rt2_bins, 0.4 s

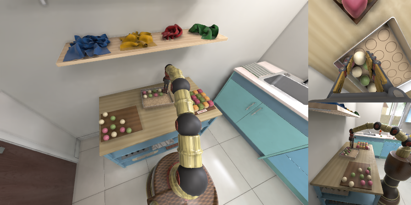R 820 -215 928, 0 1 -100, -75 66 1, 43. Base. Camera 56 166 1742, 60 -19 -77, -29 -96 0

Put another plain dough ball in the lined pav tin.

0 129 127 101 128 128 128 173 128 128 128
